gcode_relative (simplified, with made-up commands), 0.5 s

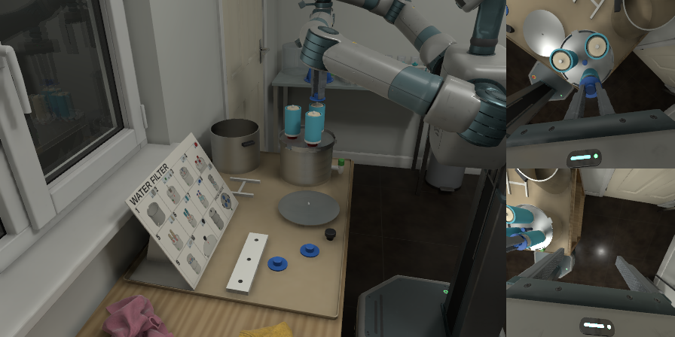R 526 -471 404, 0 0 -100, 0 -100 0, 128. L 506 -226 317, 0 0 -100, 75 -67 0, 25. Base. Camera 362 1202 790, 24 -84 -48, -97 -25 -3

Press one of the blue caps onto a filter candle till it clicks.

T2 G91 G1 X0.3 Y1.1 Z-0.4 A0.0 B0.0 C0.0 S13.7
